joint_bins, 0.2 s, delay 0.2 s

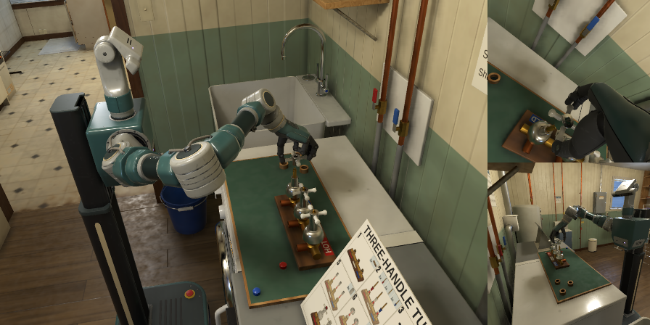R joints 122 50 -107 113 -102 71 -115, 548 -131 215, 1 0 -100, 100 2 1, 65, tips 15 7 125, 24 87 125, 6 87 125, -10 43 55, -22 41 51. Torso joints 637. Base. Camera 296 -1163 903, 8 83 -55, 99 -13 -6

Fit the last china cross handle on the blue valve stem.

126 130 127 131 126 126 128 134 128 128 128 128 128 128 128 128 128 128 128 128 128 128 128 128 128 128 128
